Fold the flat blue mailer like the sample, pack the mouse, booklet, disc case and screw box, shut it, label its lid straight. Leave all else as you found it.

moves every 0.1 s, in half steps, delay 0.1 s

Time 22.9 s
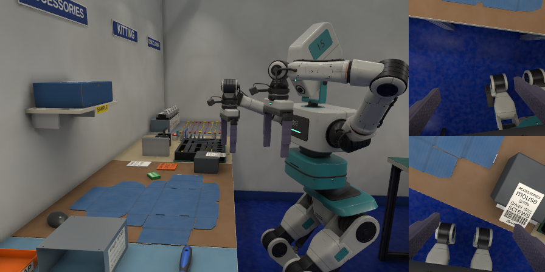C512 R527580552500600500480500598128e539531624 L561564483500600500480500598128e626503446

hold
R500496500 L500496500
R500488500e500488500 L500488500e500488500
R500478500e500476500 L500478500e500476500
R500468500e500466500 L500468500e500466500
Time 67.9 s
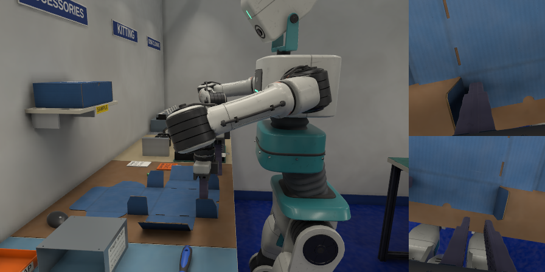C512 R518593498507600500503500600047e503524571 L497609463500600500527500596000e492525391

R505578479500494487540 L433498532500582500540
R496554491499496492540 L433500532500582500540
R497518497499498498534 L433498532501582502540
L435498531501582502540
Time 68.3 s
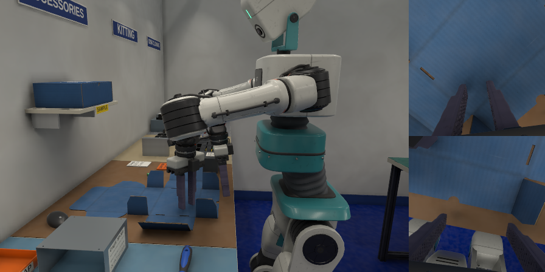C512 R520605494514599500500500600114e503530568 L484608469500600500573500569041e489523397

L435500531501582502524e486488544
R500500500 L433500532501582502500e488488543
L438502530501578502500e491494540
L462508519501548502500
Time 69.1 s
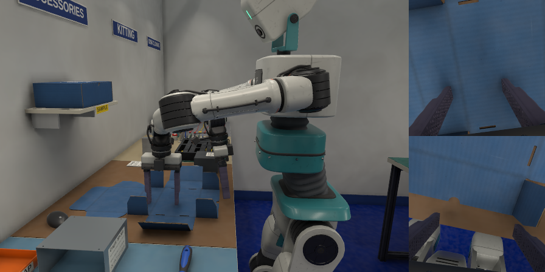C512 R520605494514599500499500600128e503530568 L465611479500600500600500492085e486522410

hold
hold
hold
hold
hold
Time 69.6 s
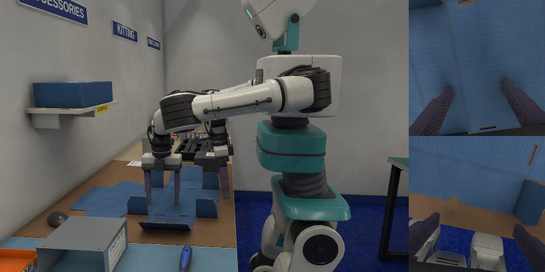C512 R520605494514599500499500600128e503530568 L465611479500600500600500492085e486522411

R496500500
hold
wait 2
R485496501
R475490503499498503500
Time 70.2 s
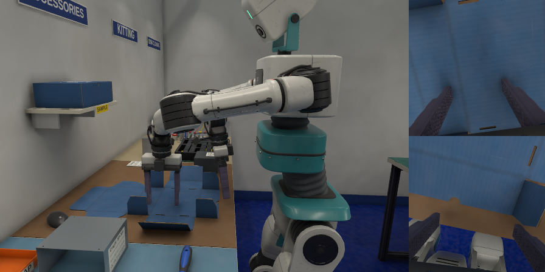C512 R520605494514599500499500600128e503530568 L465611479500600500600500492085e486522411

R475482503500496504500
R475476503501496508500
R469472503500494511500
R465470505499492513500
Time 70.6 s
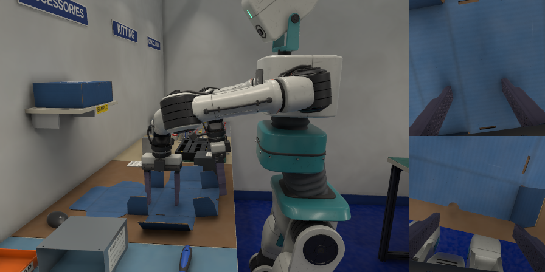C512 R516601495511599501498500600128e502528569 L465611479500600500600500492085e486522411

R457472505499490515500
R451476506499488515500
R444480504498488511500e498470507
R442490505498490505500
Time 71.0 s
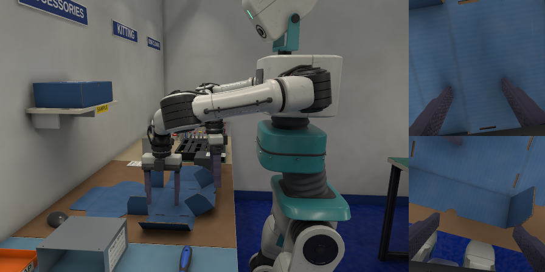C512 R510594496502600501493499600128e502522570 L465611479500600500600500492085e486522411

R445500506498490501500
R446508505498490501500
R452512503
R460514502
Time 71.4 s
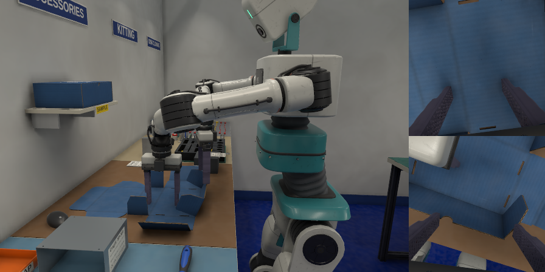C512 R498593497500600501487499599128e501519571 L465611479500600500600500492085e486522411

R471518502498498501500
R482522503501498502500 L502520499
R488528502507500502500 L502492499
R493532503513502501500 L501458497
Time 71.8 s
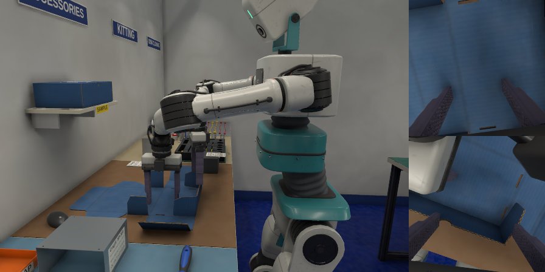C512 R494594497500600499485501599127e502520572 L465611479500600500600500492085e486522411

R497534503 L492426490
R500534504514504503500 L485416476
L474422465e503452467
L465436453
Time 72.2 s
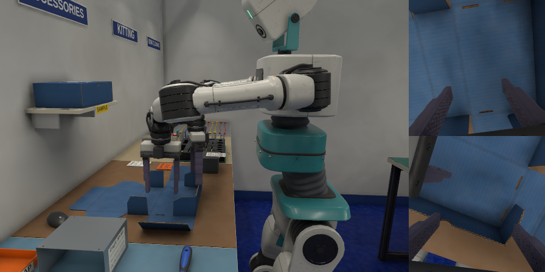C512 R493594497500600499484501599126e502520572 L464598477500600500600501492086e486516406

L452462441
L443492434
L445524439
L456550452500500500500
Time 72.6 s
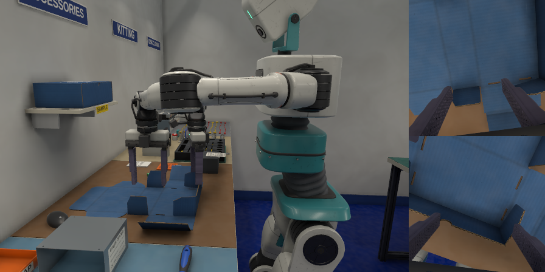C512 R493594497500600499484501599126e502520572 L454588465500600500600500492086e488510398

L475574473
L489582489e502536506
L497556499e499518509
Le501506502
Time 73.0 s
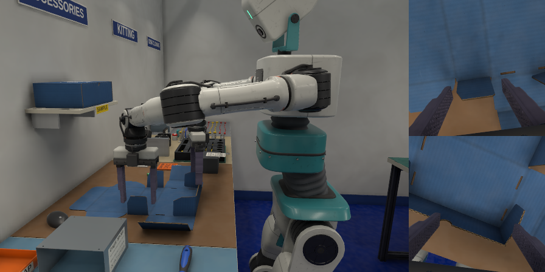C512 R493594497500600499484501599126e502520572 L448602458500600500600500492086e488518397

L497504499
hold
hold
hold
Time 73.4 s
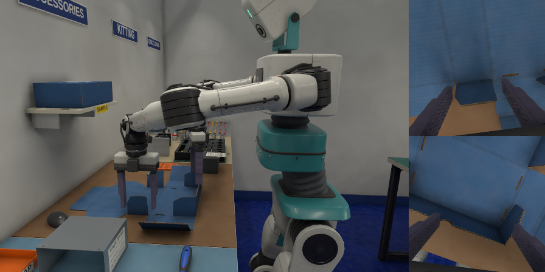C512 R493594497500600499484501599126e502520572 L448605458500600500600500492086e488518398

L496504500
L493504498
hold
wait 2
L512498498
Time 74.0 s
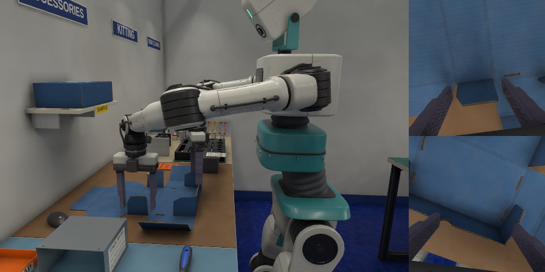C512 R493594497500600499484501599126e502520572 L448605458500600500600500492086e488519398

L525492497
L524484495
L526480496
L532476499
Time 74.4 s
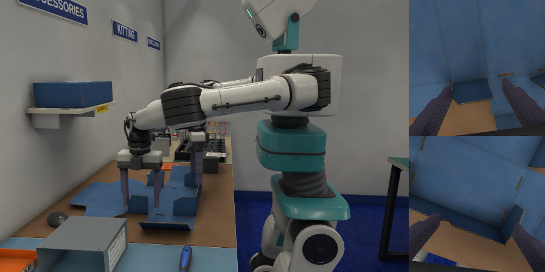C512 R493594497500600499484501599126e502520572 L452601458498600500600502492087e489516394

L538476499
L548480497e504480483
L554484497
L561490496
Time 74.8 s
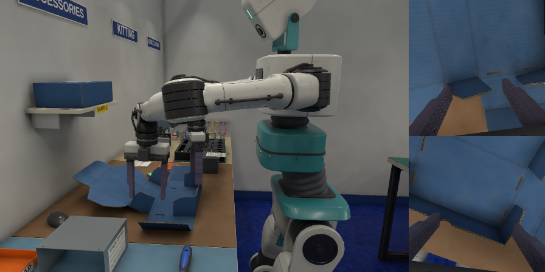C512 R493594497500600498484502599126e502520572 L457595458497600501600503492087e490513391

L562496496
L558506495
L550512496
L544518496
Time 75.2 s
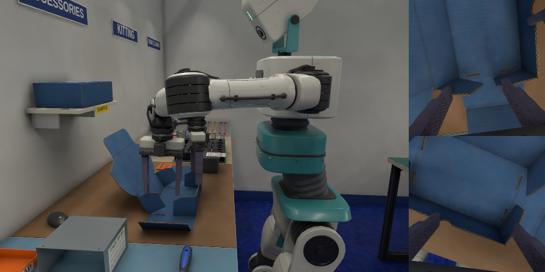C512 R493594497500600499484501599126e502520572 L469592457497600500600503492086e492511386

L535520497
L525522497
L514522497
L512522498
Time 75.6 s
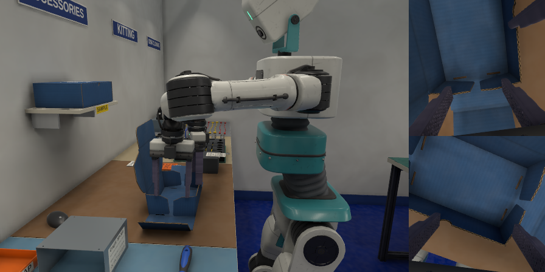C512 R493594497500600499484501599126e502520572 L475594457497600500600503492085e493512385

hold
hold
R495504504
R493476511515502501460
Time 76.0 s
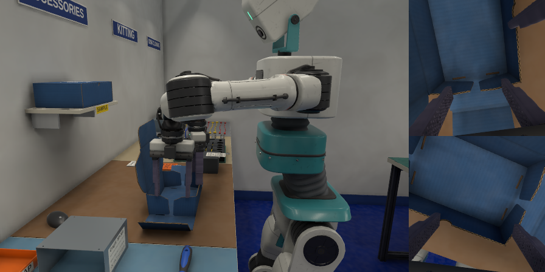C512 R494594497500600499484501599126e502520572 L476594457498600500600502492085e493512385

R487464550511502502460
R486470593503504503460
R482486616492508501460
R479498619482512498460
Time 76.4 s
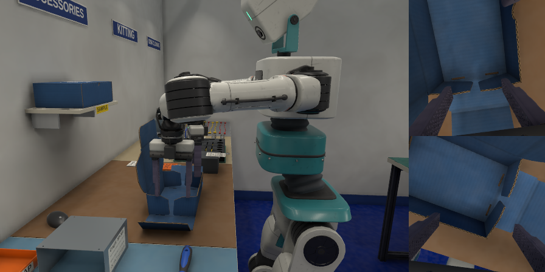C512 R491587511499600502487498599113e510516587 L476594457500600500600501492085e493512385

R479502619478514498460e616496621
R477502620476514498460e621490600
R476502618476514498473
R477506615476514498500
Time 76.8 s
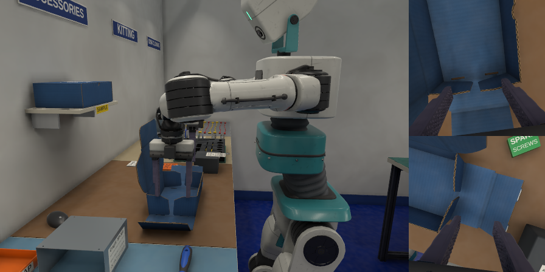C512 R487587534500599486496514599048e530515605 L476594457500600500600500492085e493512385

R478528600477514500500
R480554578478514500500
R487586533487508499500
R495600491
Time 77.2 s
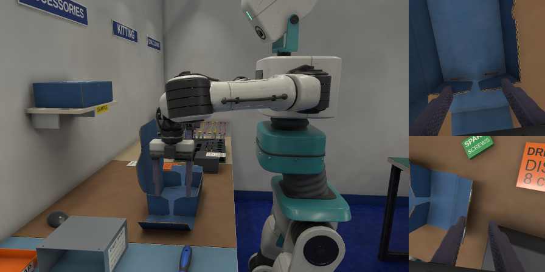C512 R483593556498595468506532594040e549517614 L476594457500600500600500492085e493512385

R499568479500500500500
hold
hold
hold
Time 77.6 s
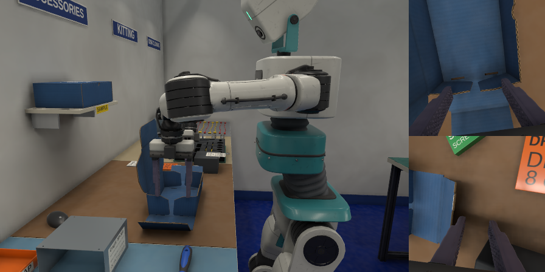C512 R483607555498594466508535594040e547521612 L476594457500600500600500492085e493512385

hold
hold
R500502500
hold
hold
R499502498
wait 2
R497490465490500502500 L507524497
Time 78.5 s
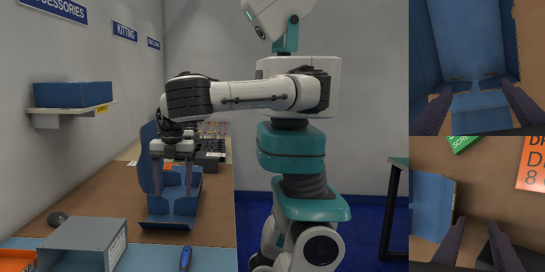C512 R483607555498594466507534594040e547521612 L476594457500600500600500492085e493512385

R495482431477500502500 L510528498
R496480433473500502500
R495482448472500500500e500502500
R495478457471500502500
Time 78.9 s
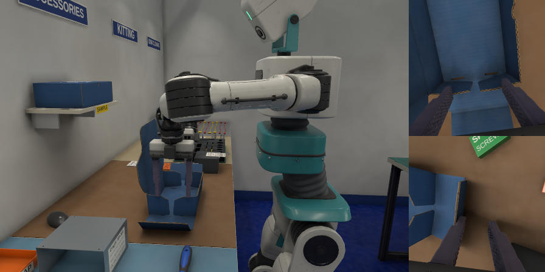C512 R482604543496587451507549587040e546522612 L476594457500600500600500492085e493512385

R495472457473500502500
R495472457477500500500
R495474453481500501500
R494476451488502502500
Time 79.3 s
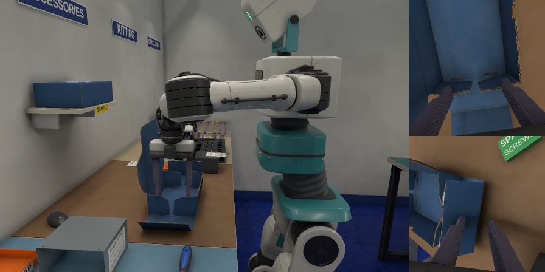C512 R481598535496578437506563577040e547523612 L476594457500600500600500492085e493512385

R496482450
R497488452500500500500
R495492453
R494500451504500499500
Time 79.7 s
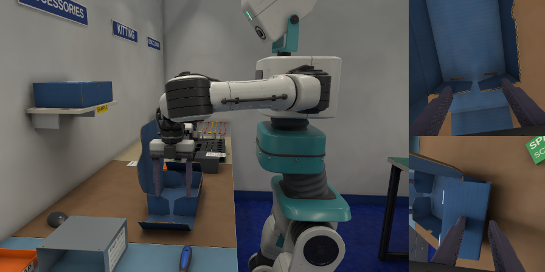C512 R480594524494574433506567574040e544524611 L476594457500600500600500492085e493512385

R496504450506500500500e461500481
R496502455506500500500
R497500463506500498496
R500504477523498498500
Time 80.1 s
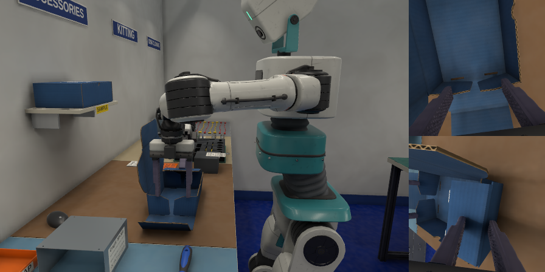C512 R479593514494577436506564576040e536525607 L476594457500600500600500492085e493512385

R500512489545498496491
R499516498558500495500
R499518498561500496497
R498524501562500496500e406468405
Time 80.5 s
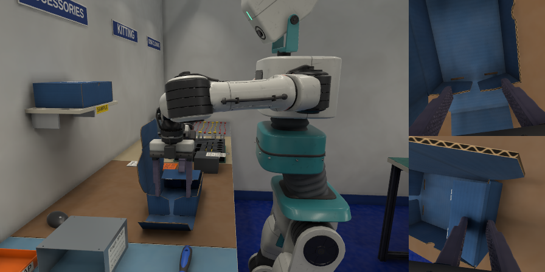C512 R479595511497594466508534594030e517519594 L476594457500600500600500492085e493512385

R501528502559500499500e416476395
R503530503540502515500e454492436
R510532503516502530500e491502486 L509528496
R516530503504500539500e505512507
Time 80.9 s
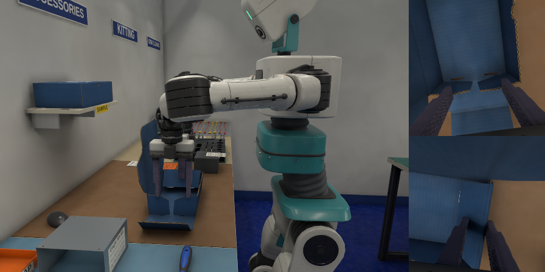C512 R479599511494600501508500600030e506515580 L476594457500600500600500492085e493512385

R517524500502500544500
R515516499504500544500
R513510501503500537470
R507506506500500522500
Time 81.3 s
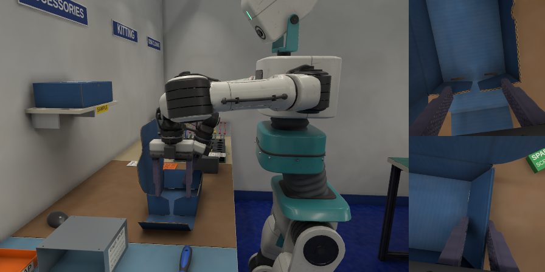C512 R483604511459591504508499600030e506522580 L476594457500600500600500492085e493512385

R502504512500500506500
R499502513
R497502516
hold
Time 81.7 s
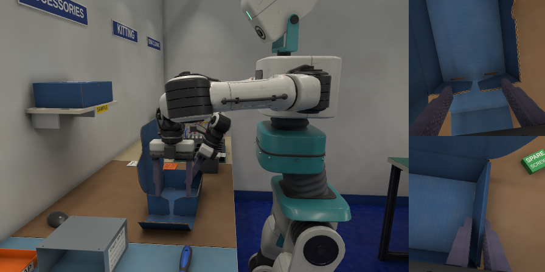C512 R484605513453588504508500600011e507522581 L476594457500600500600500492085e493512385

hold
hold
hold
hold
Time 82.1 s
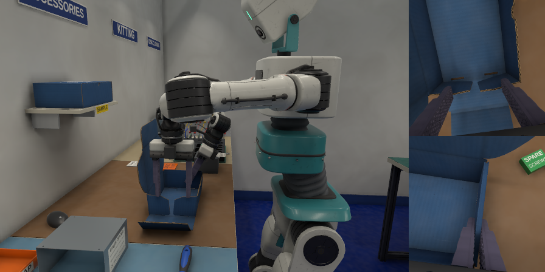C512 R484605513453588504508500600008e508522582 L476594457500600500600500492085e493512385

hold
hold
L509502496
L508480505501500502460
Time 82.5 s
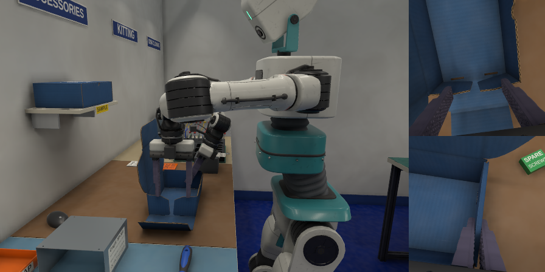C512 R484605513453588504508500600008e508522581 L476594457500600500600500492085e493512385

L501474542501500504460
L497480582501500502460
L495490600500500500460
L496492602500500500460e470494597
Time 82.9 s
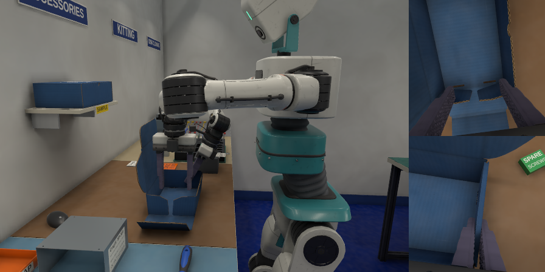C512 R484605513454589505508499600008e507522581 L477590469500600501600500492056e488511398

L497492599500500500460
L497492599501500502473
L499496601
L501500600
